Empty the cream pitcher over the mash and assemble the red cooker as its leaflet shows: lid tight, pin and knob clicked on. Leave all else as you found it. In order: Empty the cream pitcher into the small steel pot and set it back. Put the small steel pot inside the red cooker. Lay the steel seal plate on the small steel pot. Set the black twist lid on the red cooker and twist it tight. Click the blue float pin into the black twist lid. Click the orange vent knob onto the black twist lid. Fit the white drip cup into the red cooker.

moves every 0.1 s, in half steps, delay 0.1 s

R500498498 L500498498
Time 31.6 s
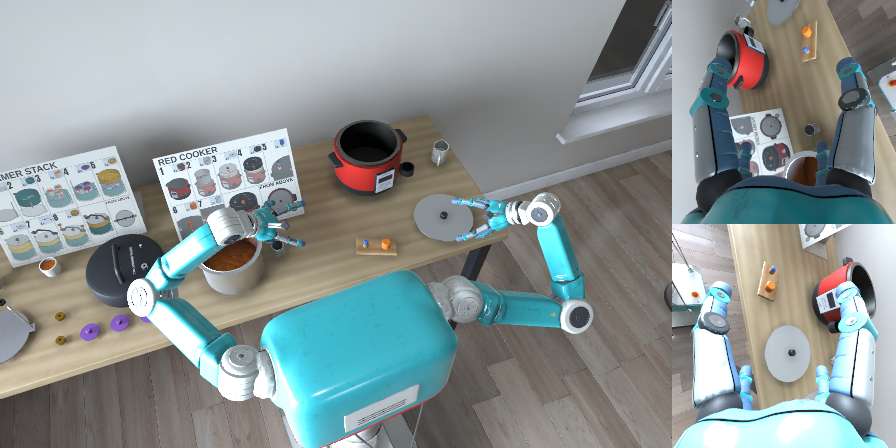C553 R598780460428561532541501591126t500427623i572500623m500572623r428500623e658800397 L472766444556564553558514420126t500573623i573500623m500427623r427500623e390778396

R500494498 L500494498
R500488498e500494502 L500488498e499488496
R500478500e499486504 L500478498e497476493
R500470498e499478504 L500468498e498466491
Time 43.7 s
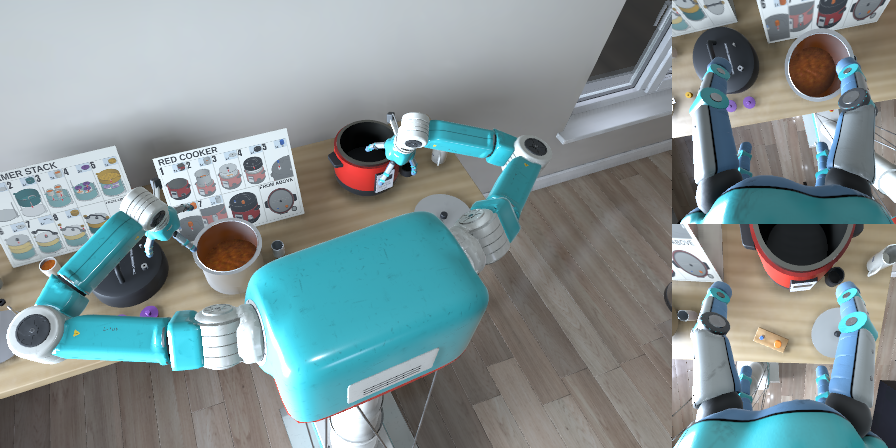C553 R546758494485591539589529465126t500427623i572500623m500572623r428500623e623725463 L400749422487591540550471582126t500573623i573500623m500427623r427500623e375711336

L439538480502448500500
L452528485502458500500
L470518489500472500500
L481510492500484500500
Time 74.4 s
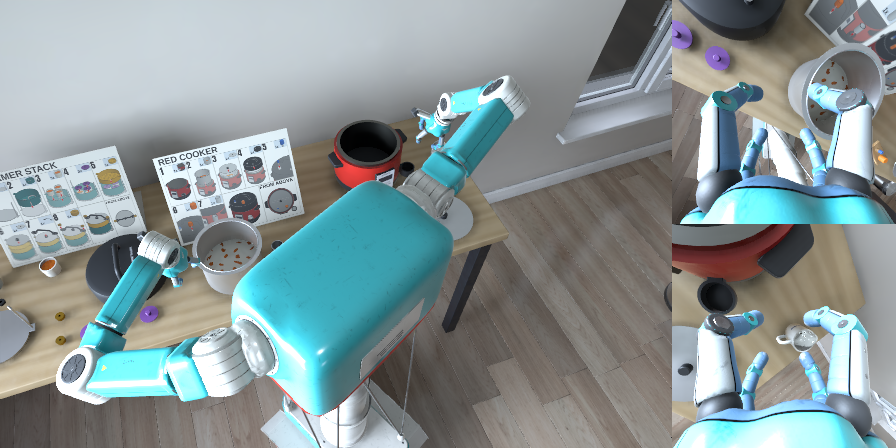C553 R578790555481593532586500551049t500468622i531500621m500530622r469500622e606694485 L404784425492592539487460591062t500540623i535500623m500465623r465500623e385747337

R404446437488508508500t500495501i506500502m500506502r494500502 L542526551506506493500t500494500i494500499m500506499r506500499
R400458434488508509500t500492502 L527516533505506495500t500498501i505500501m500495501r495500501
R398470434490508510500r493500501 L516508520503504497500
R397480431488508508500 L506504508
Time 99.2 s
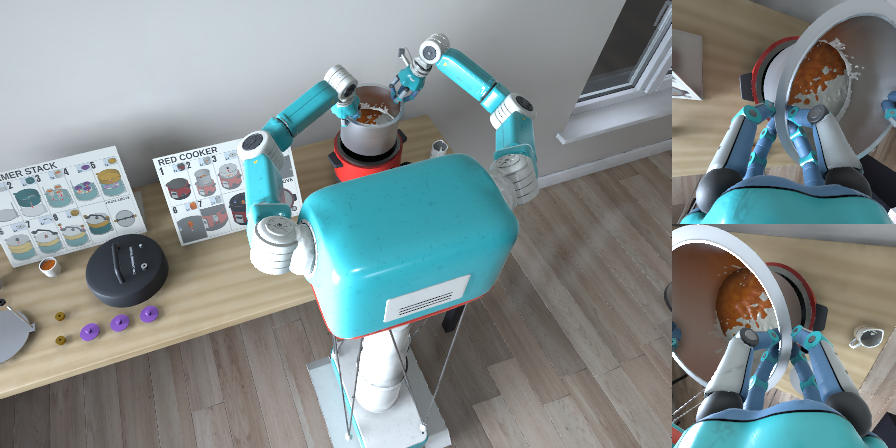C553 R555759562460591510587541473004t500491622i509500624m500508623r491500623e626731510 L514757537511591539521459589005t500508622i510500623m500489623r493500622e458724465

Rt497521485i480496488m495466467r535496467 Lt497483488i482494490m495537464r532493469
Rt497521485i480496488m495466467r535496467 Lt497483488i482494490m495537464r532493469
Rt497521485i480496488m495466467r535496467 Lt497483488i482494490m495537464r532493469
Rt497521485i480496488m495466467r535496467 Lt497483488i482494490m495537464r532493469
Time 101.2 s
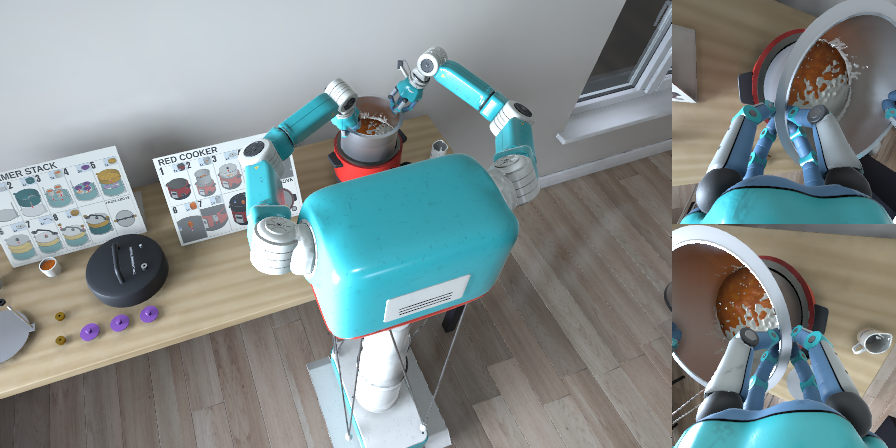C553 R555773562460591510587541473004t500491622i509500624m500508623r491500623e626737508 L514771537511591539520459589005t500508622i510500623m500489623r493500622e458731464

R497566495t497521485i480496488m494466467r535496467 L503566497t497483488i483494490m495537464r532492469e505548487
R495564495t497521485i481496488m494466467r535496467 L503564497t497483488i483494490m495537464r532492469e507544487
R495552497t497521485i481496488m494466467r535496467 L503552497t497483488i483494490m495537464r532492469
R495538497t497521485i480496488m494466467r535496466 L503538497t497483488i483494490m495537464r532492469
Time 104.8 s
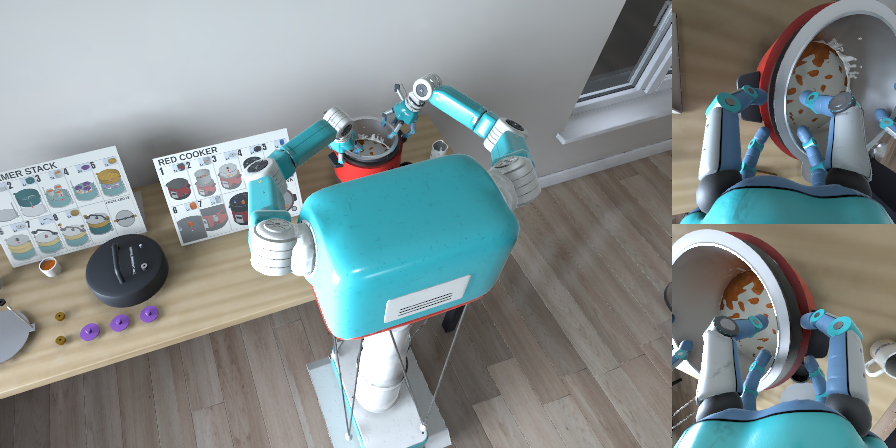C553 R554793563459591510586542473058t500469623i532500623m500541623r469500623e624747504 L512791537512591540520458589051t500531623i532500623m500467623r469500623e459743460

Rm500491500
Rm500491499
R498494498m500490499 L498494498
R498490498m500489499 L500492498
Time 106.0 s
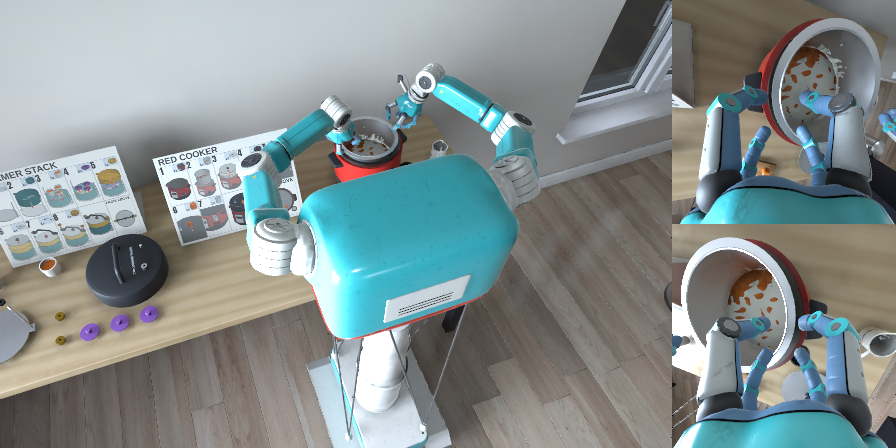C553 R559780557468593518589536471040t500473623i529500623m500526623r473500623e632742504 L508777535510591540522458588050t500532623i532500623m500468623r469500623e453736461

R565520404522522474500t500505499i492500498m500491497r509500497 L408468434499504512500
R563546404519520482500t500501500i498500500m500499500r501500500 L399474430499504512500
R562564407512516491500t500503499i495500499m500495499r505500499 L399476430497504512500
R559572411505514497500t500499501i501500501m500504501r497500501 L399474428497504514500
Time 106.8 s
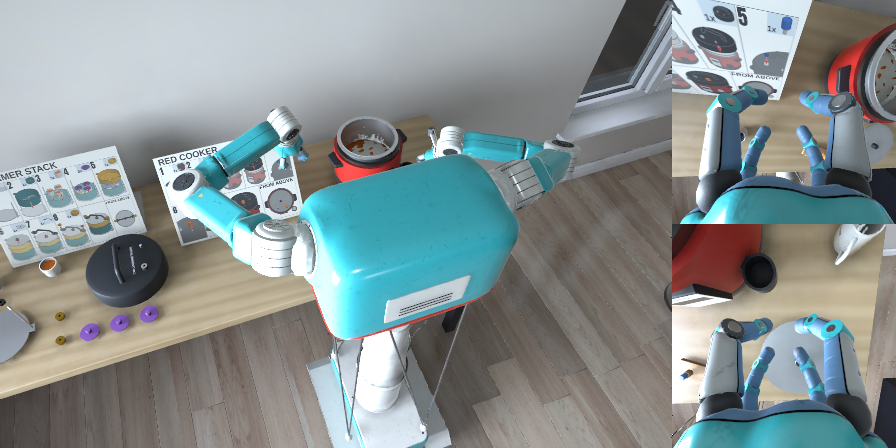C553 R586806519492595530585523453038t500474623i525500623m500525623r475500623e659750483 L465766505495592540534464587050t500532623i532500623m500468623r469500623e414731436

R551566429481512494500 L401474430499504514500
R542554440483510494500 L403476431499504512500
R531540456488506497500 L411478439497502512500
R521526472492504498500 L426480448498502510500
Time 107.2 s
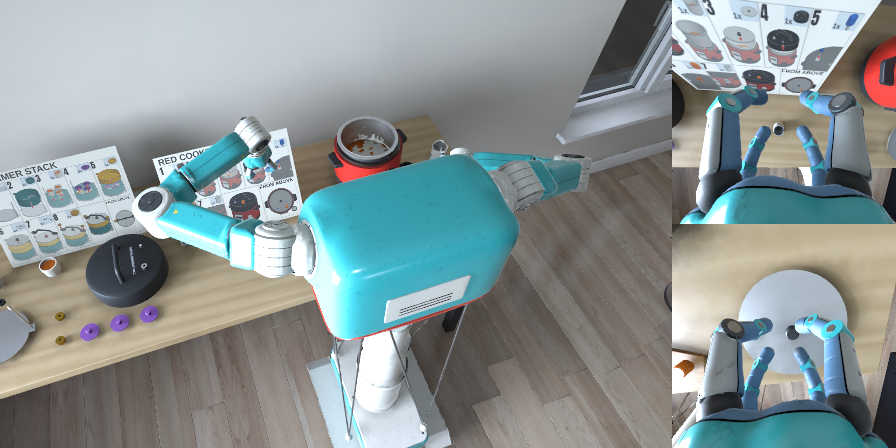C553 R595818506497598520582514444038t500474623i525500623m500526623r474500623e664752475 L444761491487591539540468586050t500532623i532500623m500468623r469500623e402724417

R511512486 L447484463498502508500
L466490476
L482494488500500502500
L493496494
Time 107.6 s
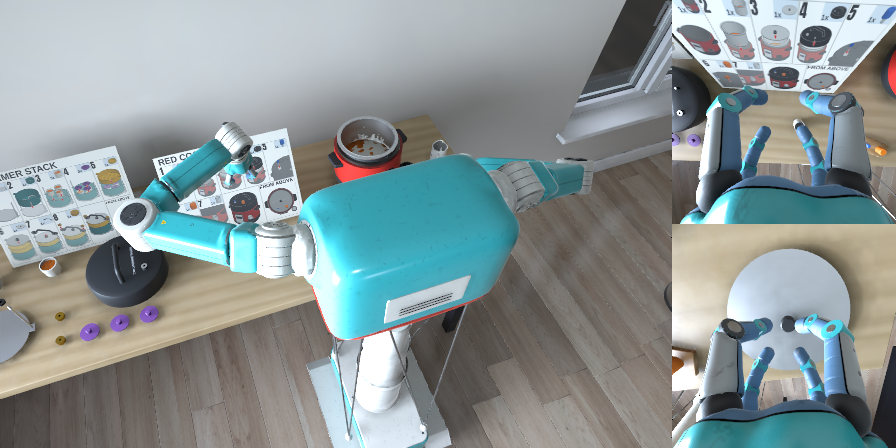C553 R597820504497598518581512443038t500474623i525500623m500526623r474500623e665752474 L435759485485591539542470586050t500532623i532500623m500468623r469500623e399720408

hold
hold
hold
hold
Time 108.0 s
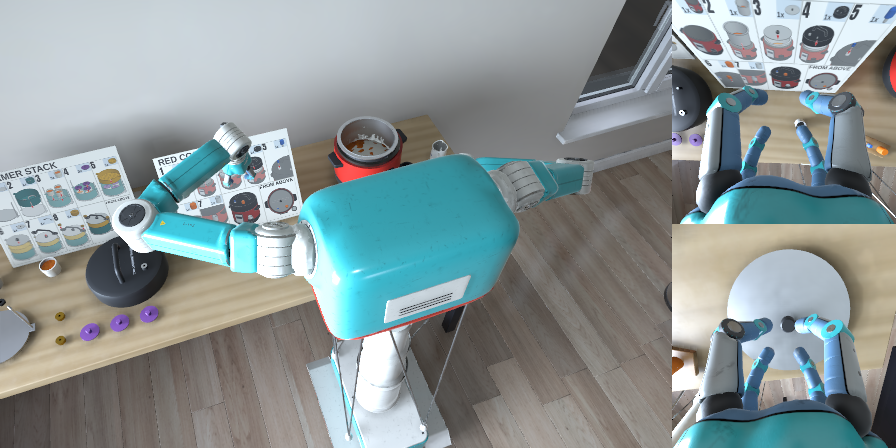C553 R597820504497598518582512443038t500474623i525500623m500526623r474500623e665752474 L435759485484591539542470586050t500532623i532500623m500468623r469500623e398720407

R506508499498500500500
R511520498
R511530498
R507536497500500502500
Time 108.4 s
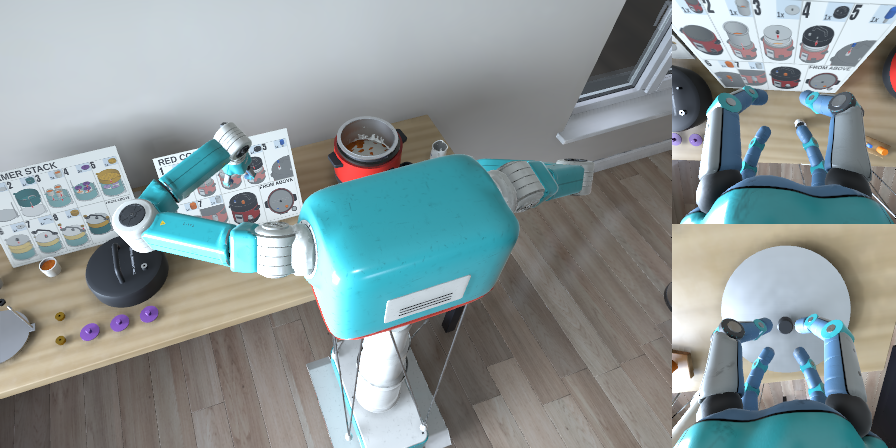C553 R598824504498599517582512443038t500474623i525500623m500526623r474500623e665753473 L435759485484591539542470586050t500532623i532500623m500468623r469500623e399720408

R504538501
R500536502
R498532502
R500524500
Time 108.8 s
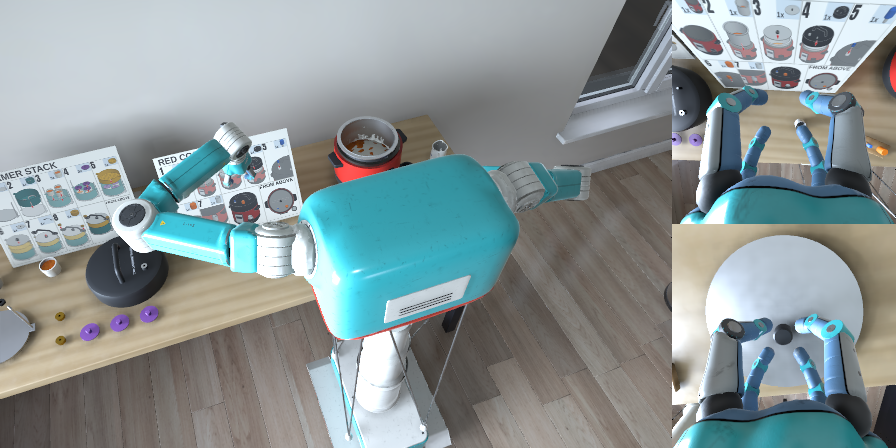C553 R599833504497599517581512443038t500474623i525500623m500526623r474500623e663757471 L435759485484591539542470586050t500532623i532500623m500468623r469500623e399720408

R500512498
R500502498
hold
hold
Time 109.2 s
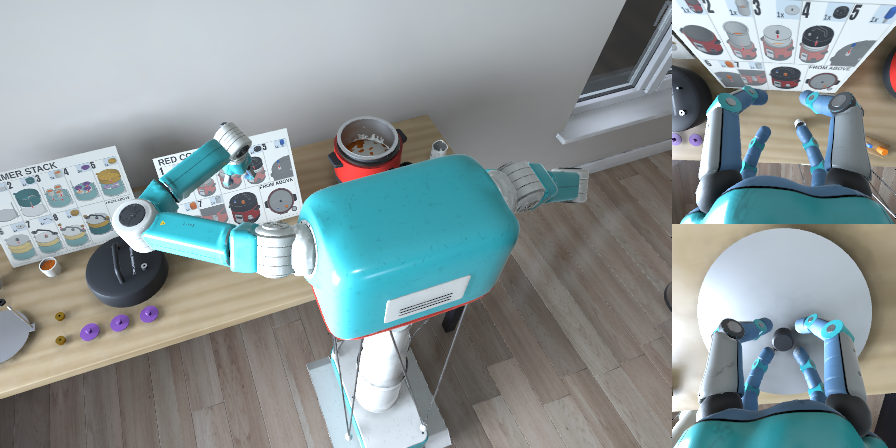C553 R599835504497599517581512443038t500474623i525500623m500525623r474500623e663758471 L435759485484591539542470586050t500532623i532500623m500468623r469500623e399720408

R500500500
R500502500t500505500i496500500m500497500r504500500
Ri495500500m500496500
Rt500505500i495500500r505500500
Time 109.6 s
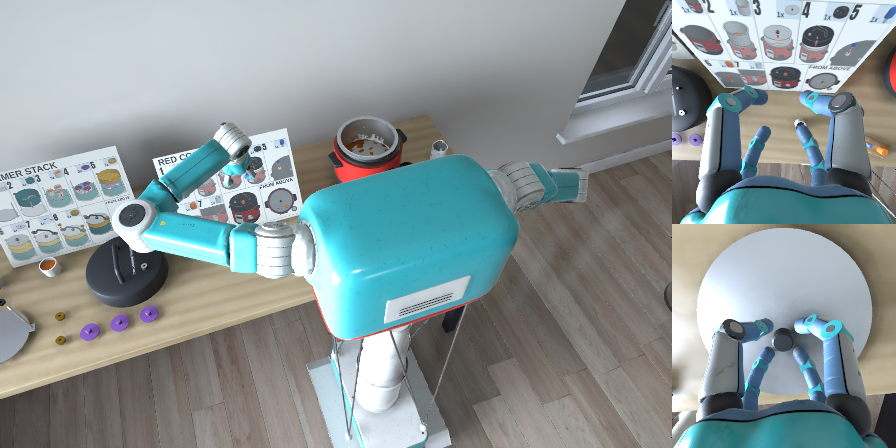C553 R599835504497599517581512443032t500478623i523500623m500523622r477500623e663758471 L435759485484591539542470586050t500532623i532500623m500468623r469500623e399720408

Rt500505500i495500500m500497501r504500500
Rt500505500i495500500m500497501r504500500
Rt500505500i495500500m500497501r504500500
Rt500502500i495500500m500496501r504500501
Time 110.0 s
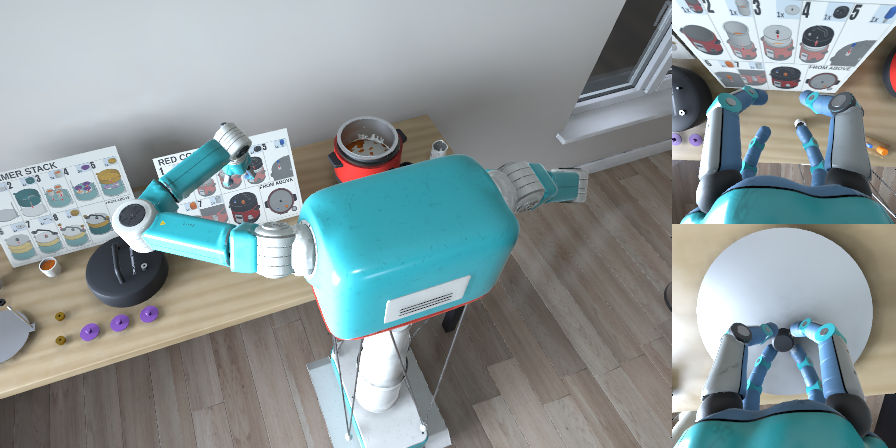C553 R598835504497599517581512443023t500483624i517500623m500519623r481500623e663758471 L435759485484591539542470586050t500532623i532500623m500468623r469500623e399720408

Rt500500499i495500500m500496500r499500500
Rt500503499i498500499m500499500r502500499
Rt500513494i485500492m500486493r515500492
Rt500521488i473500482m500475484r528500483
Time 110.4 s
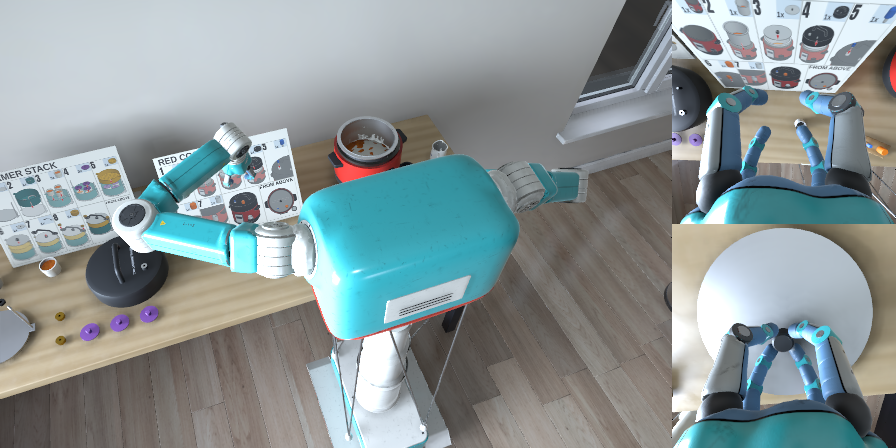C553 R598835504497599517581512443020t500484623i515500623m500517623r482500623e663758471 L435759485484591539542470586050t500532623i532500623m500468623r469500623e399720408

Rt500526483i467500474m500467476r534500475
Rr533500476
R502490498m500469477
R502478498
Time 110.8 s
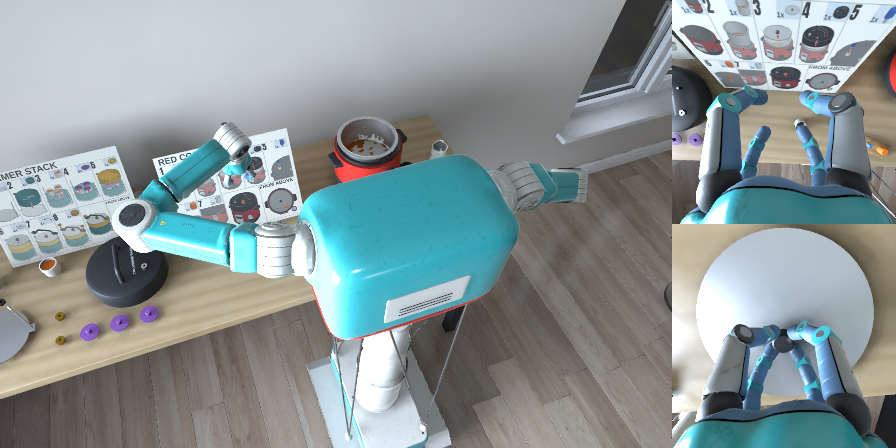C553 R599835504497599516581512443017t500485623i514500622m500516622r483500622e663758471 L435759485484591539542470586050t500532623i532500623m500468623r469500623e399720408

R500466500t500524484
R500454500
R499434504
R497416514500502498500
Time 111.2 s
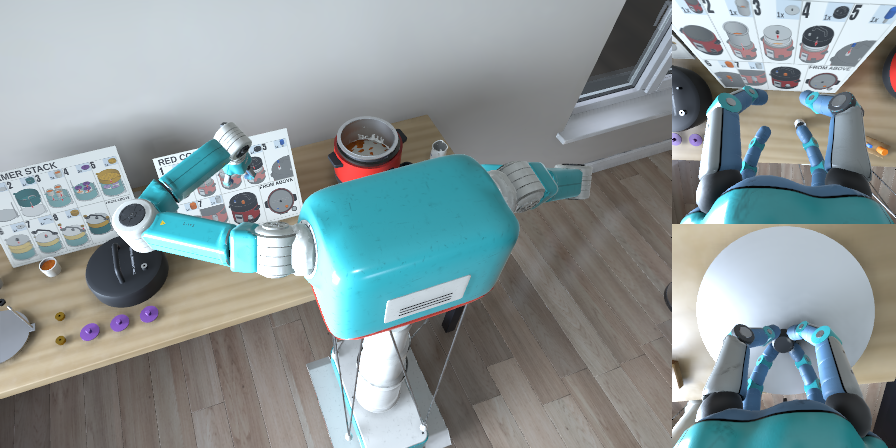C553 R599825505497599517581512443017t500485623i514500622m500516622r483500622e665753472 L435759485484591539542470586050t500532623i532500623m500468623r469500623e399720408

R490406535
R485404558500502500500
R481404574500504500500
R478406579
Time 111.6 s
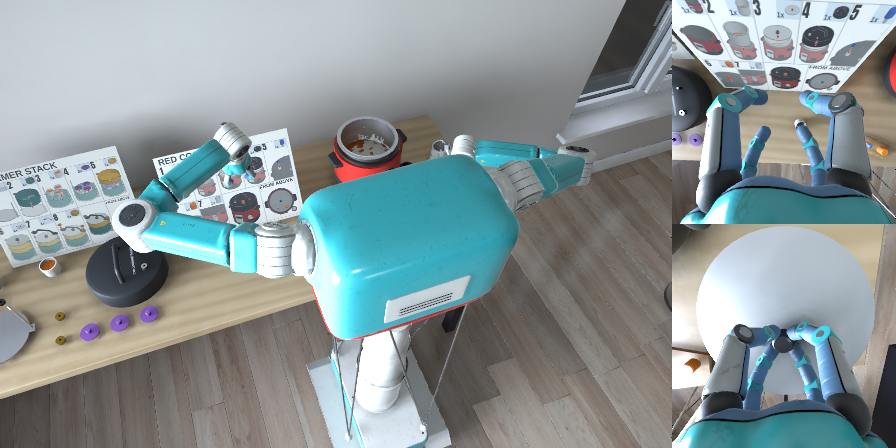C553 R595805516498599517580512441017t500485623i514500622m500516622r483500622e663745481 L435759485484591539542470586050t500532623i532500623m500468623r469500623e399720408

R476406579500504500500
R478404577500504498500
R478406577500504498500
R479408575
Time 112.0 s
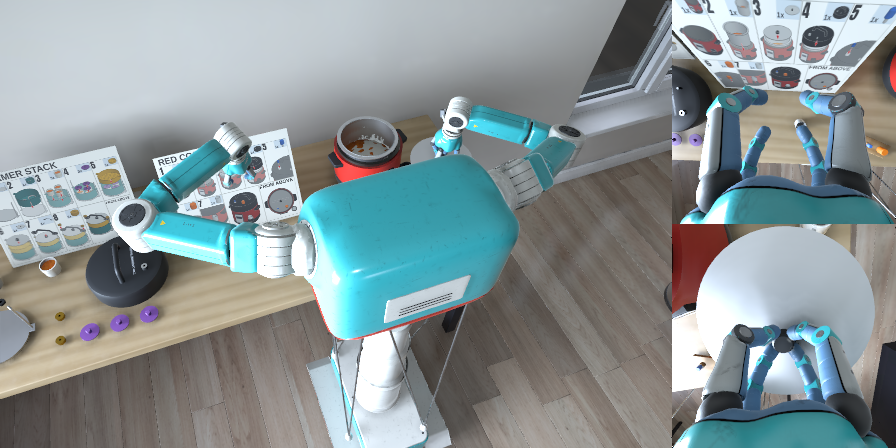C553 R591788532498599517578512439017t500485623i514500622m500516622r483500622e657740490 L435759485484591539542470586050t500532623i532500623m500468623r469500623e399720408

R482422563502504500500
R485436550
R491454533
R496470520
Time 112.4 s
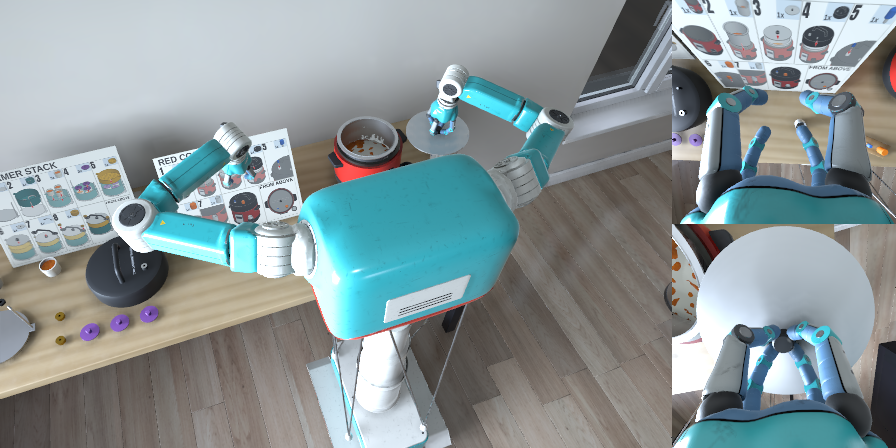C553 R587772545498599517577512437017t500485623i514500622m500516622r483500622e648733500 L435759485484591539542470586050t500532623i532500623m500468623r469500623e399720408

R498486508
hold
R500496498
hold
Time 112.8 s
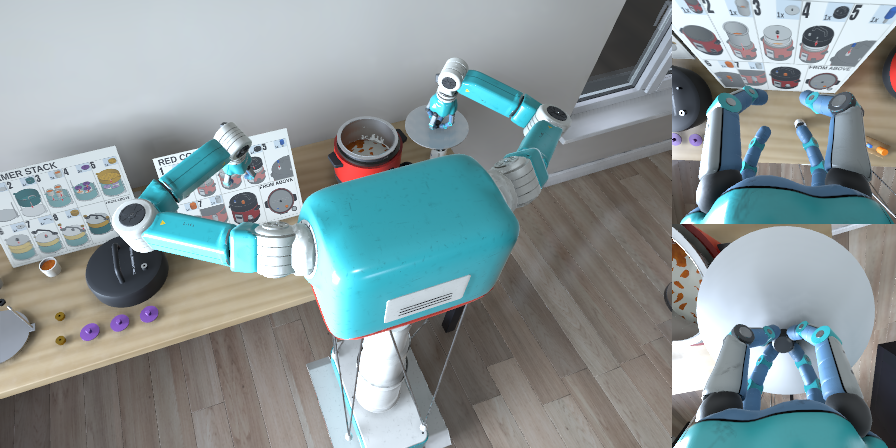C553 R587770547498599517577512437017t500485623i514500622m500516622r483500622e647732500 L435759485484591539542470586050t500532623i532500623m500468623r469500623e399720408

R500496498
R492498500
R479498501500498500500
R456500502500494500500
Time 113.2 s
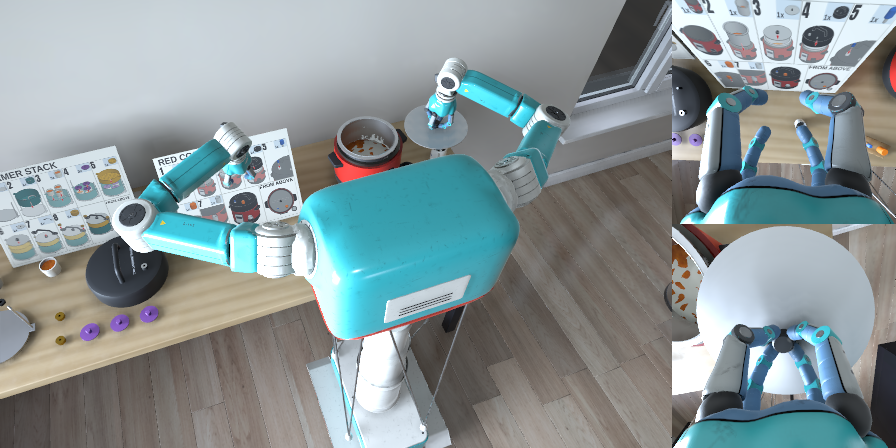C553 R585771547498599517577512438017t500485623i514500622m500516622r483500622e645732501 L435759485484591539542470586050t500532623i532500623m500468623r469500623e399720408

R435502506500490500500
R414506509498488500500
R397508510498486502500
R387508511500484502500
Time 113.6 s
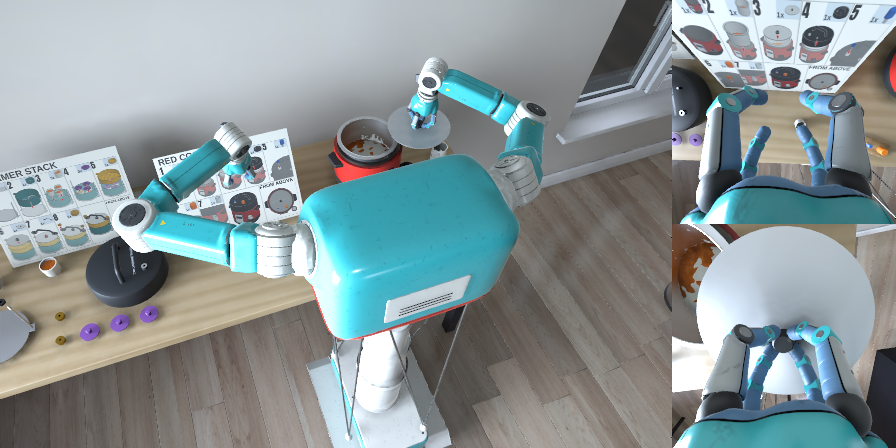C553 R570773549497599515582511443017t500485623i514500622m500516622r483500622e635734506 L435759485484591539542470586050t500532623i532500623m500468623r469500623e399720408

R384508513500482502500
R387508511500484500500
R393508511500486500500
R412512507500488502500
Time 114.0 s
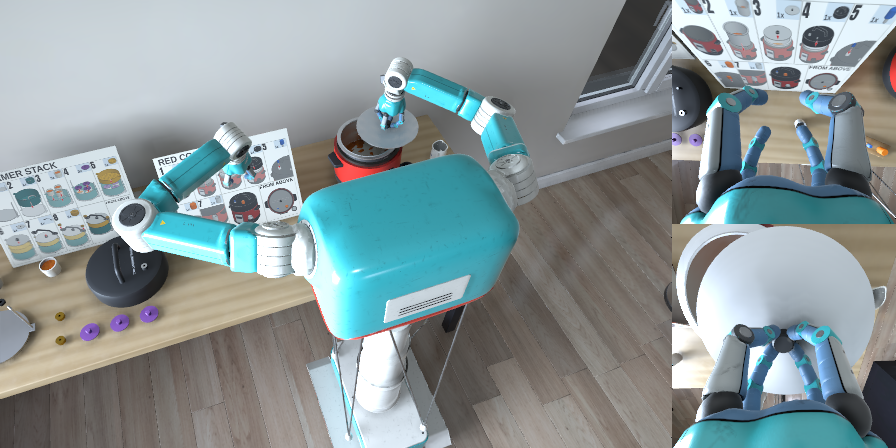C553 R542776553494599513588511455017t500485623i514500622m500516622r483500622e607734512 L435759485484591539542470586050t500532623i532500623m500468623r469500623e399720408

R438520504502490502500
R467530503502494502500
R488538499
R498532498
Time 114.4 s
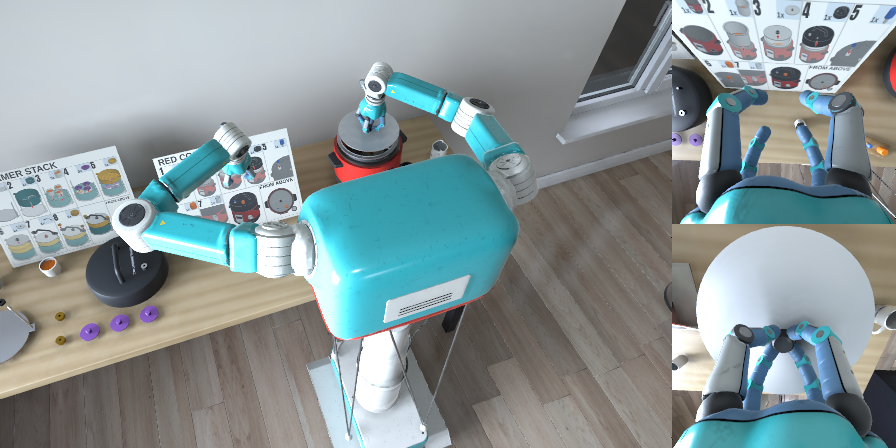C553 R533783554492599513590512459017t500485623i514500622m500516622r483500622e599736511 L435759485484591539542470586050t500532623i532500623m500468623r469500623e399720408

R502522498
R502514498i468499476m499469477r532499477
R500512498i468499476m499469477r532499477
R500508498i468499476m499469477r532499477
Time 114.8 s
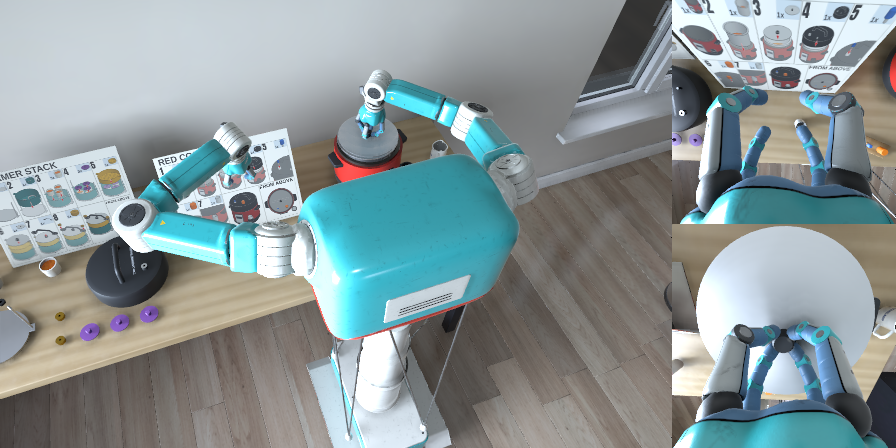C553 R533788554492599513590513459017t500485623i514500622m500516622r483500622e599738510 L435759485484591539542470586050t500532623i532500623m500468623r469500623e399720408

R502506498i468499476m499469477r532499477
R502506498i469499476m499469477r532499477
Ri468499476m499469477r532499477
Ri468499476m499469477r532499477
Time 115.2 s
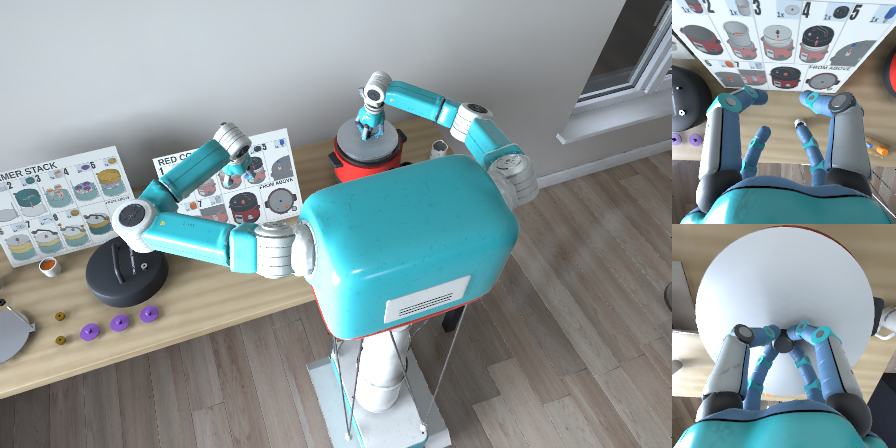C553 R533788553492599514590513459017t500485623i514500622m500516622r483500622e599738510 L435759485484591539542470586050t500532623i532500623m500468623r469500623e399720408

Ri468499476m499469477r532499477
Ri468499476m499469477r532499477
Rt500519489i475499483m499475484r526499484
Rt500507497i490500496m500491496r510500496
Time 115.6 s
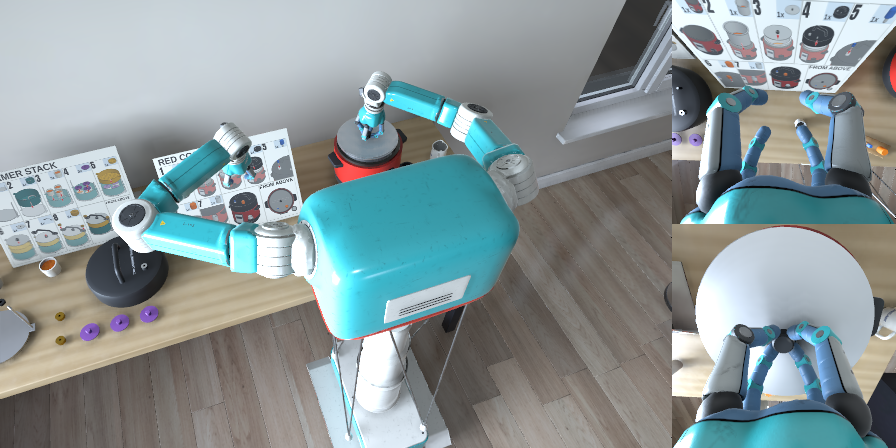C553 R533788553492599513590513459017t500485623i514500622m500516622r483500622e599738510 L435759485484591539542470586050t500532623i532500623m500468623r469500623e399720408

R502500500t500499500i501500500m500501500r499500500
Rt500498500i502500500m500502500r498500500
R502500500t500497500i503500500m500503500r497500500
Rt500496500i504500500m500504500r497500500
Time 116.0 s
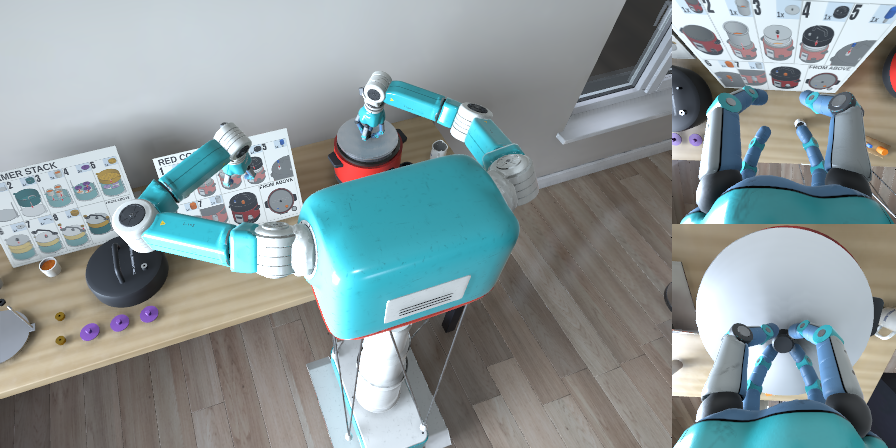C553 R533788554492599513590513459022t500482623i517500623m500518622r481500622e599738510 L435759485484591539542470586050t500532623i532500623m500468623r469500623e399720408

Rt500493500i508500500m500508501r493500501
Rm500509501r492500501
Rm500510502r491500501
Rm500509502r492500501
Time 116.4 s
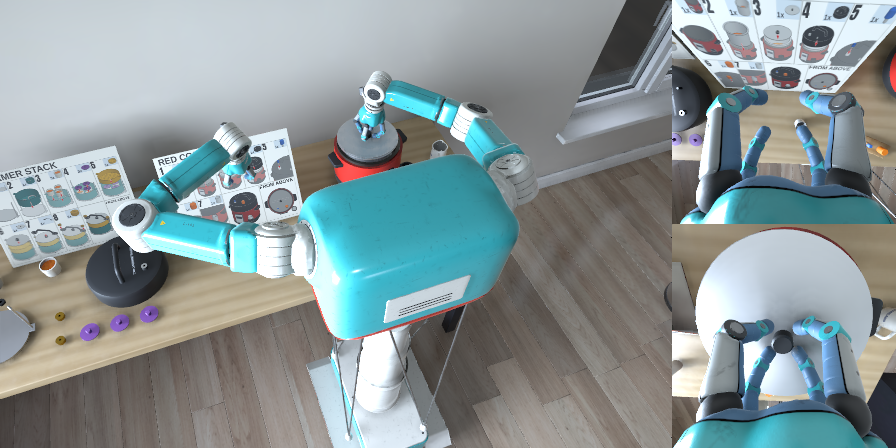C553 R533788554492599514590513459034t500476623i524500623m500523622r476500622e599738510 L435759485484591539542470586050t500532623i532500623m500468623r469500623e399720408

R503496497m500508502r493500501
R503492497
R502480498m500506502r498500501e500500500
R502464498r504500500
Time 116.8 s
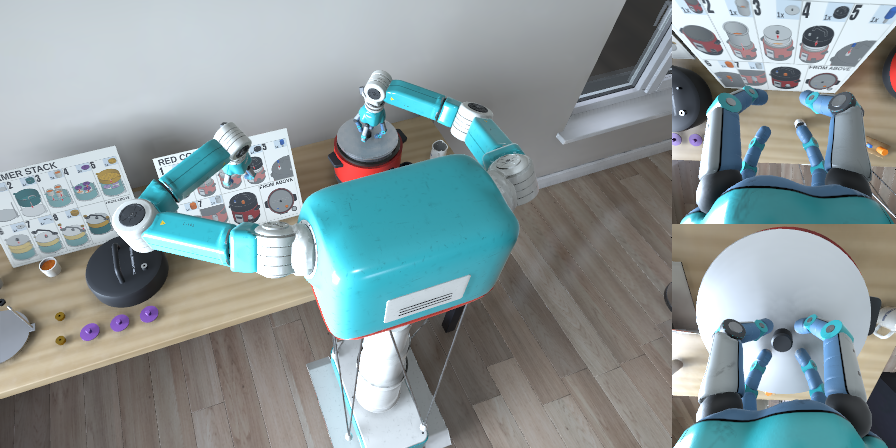C553 R533786554492599513590512459041t500475623i524500623m500530624r469500623e599738510 L435759485484591539542470586050t500532623i532500623m500468623r469500623e399720408

R510446494502500500500m500496500r506500500
R523432487504500501500m500494499
R555436474510502502500
R586448462516504504500
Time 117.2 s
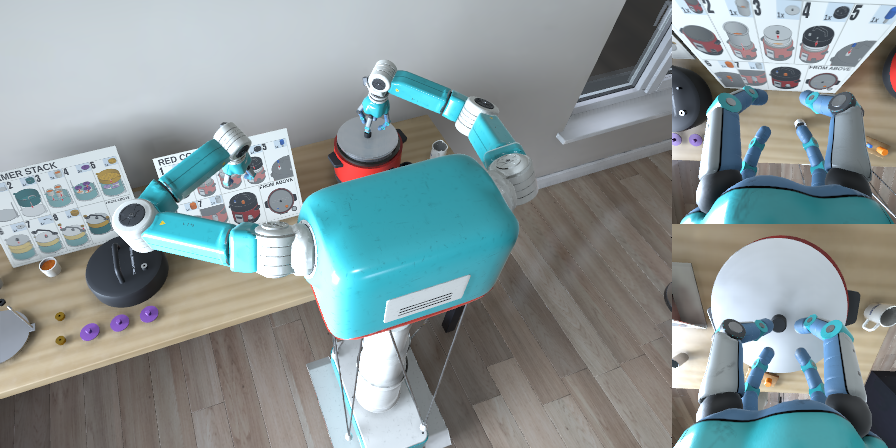C553 R539774551492598517590515459038t500475623i524500623m500526623r475500623e607734512 L435759485485591539542470586050t500532623i532500623m500468623r469500623e399720408

R603454454517504506500m500498500
R605456452517504506500
R603458454516504504500
R598460457516504504500
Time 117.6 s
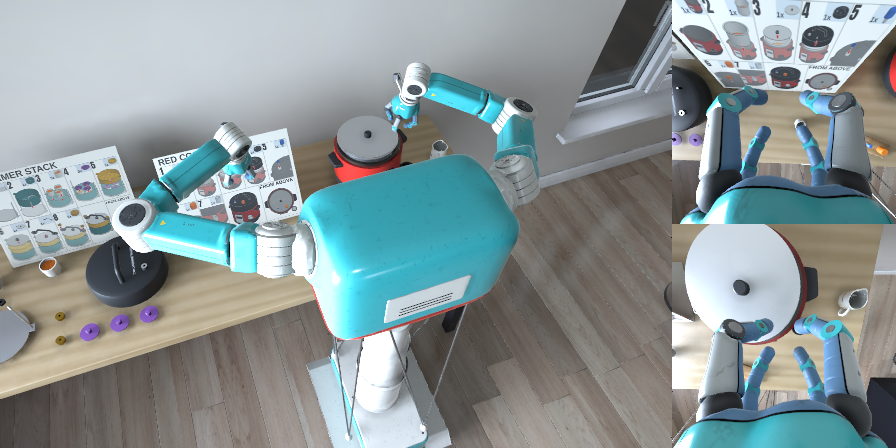C553 R561765542489595531588524459036t500475623i524500623m500525623r475500623e633732507 L435759485484591539542470586050t500532623i532500623m500468623r469500623e399720408

R583466461514504503500e588486463
R565474468512502503500e570490464
R544482479508502502500
R527486488
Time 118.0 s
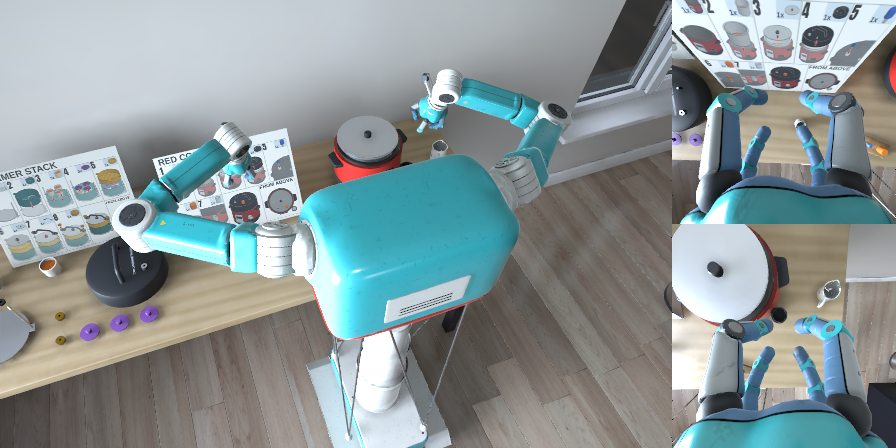C553 R575759535488591540587529460036t500475623i524500623m500525623r475500623e649730500 L435759485484591539542470586050t500532623i532500623m500468623r469500623e399720408

hold
R503496497500500500500
R500498498
hold
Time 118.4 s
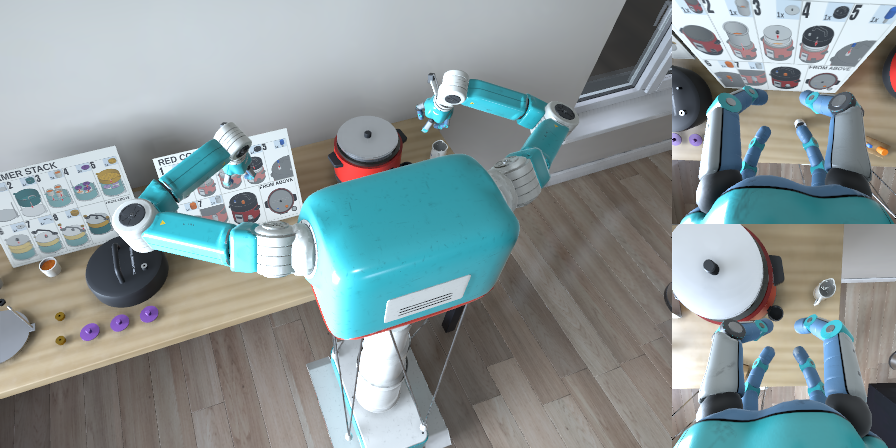C553 R577758535488591540587529459036t500475623i524500623m500525623r475500623e650729499 L435759485484591539542470586050t500532623i532500623m500468623r469500623e399720408

B500500499
B498500490
B494500474
L502496498 B490500456
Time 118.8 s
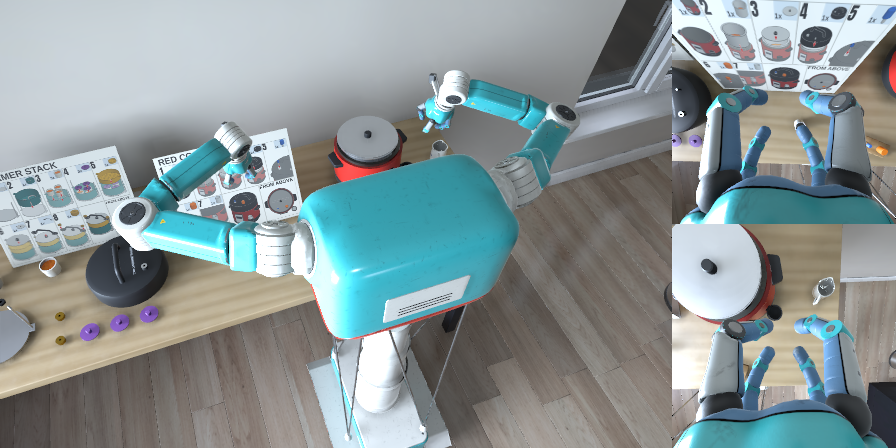C553 R580758533489591540585529457036t500475623i524500623m500525623r475500623e653729494 L437759488486591539544470585050t500532623i532500623m500468623r469500623e399720411

R506496493 B487499444
L502496498 B486497438
B487496437
L502500502 B489495442
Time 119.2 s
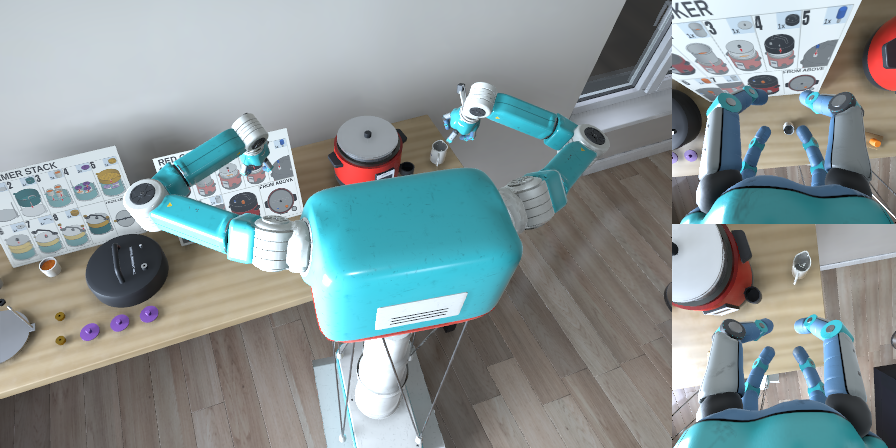C553 R600758519495591542578529445036t500475623i524500623m500525623r475500623e666729471 L451759496492591541556470577050t500532623i532500623m500468623r469500623e402720427

B492493456
L498498500 B496492474
L496498499
R497498503 L496498499
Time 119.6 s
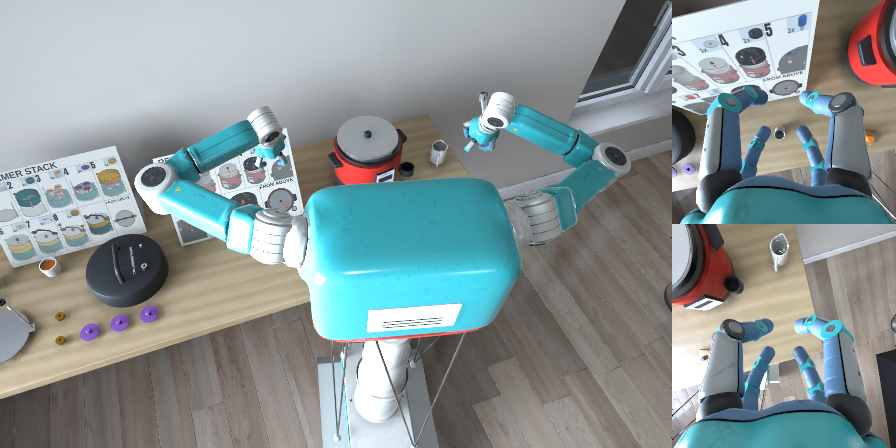C553 R608758513498591542574529439036t500475623i524500623m500525623r475500623e670729459 L458759501495591542562470573050t500532623i532500623m500468623r469500623e404720435

R498496498
hold
hold
hold
